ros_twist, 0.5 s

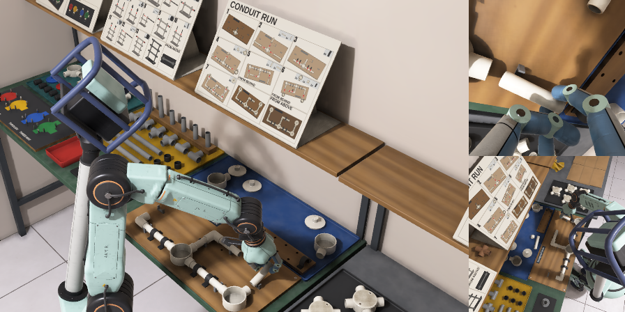R 413 -46 61, 28 12 -95, 89 35 30, 24, tips 0 26 108, 14 7 148, -15 8 148. Base. Camera -88 -1115 1294, 29 76 -58, 93 -36 0

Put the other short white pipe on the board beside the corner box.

twist: {linear: {x: -0.016, y: -0.006, z: -0.013}, angular: {x: -0.02, y: 0.03, z: 0.02}}
gripper: {position: 0.009}
thumb: {thumb_x: 0.000, thumb_y: 0.000, thumb_z: 0.000}
index: {index_x: 0.000, index_y: 0.000, index_z: 0.000}
middle: {middle_x: 0.000, middle_y: 0.000, middle_z: 0.000}
cmd_vel: {linear: {x: 0.000, y: 0.000}, angular: {z: 0.000}}
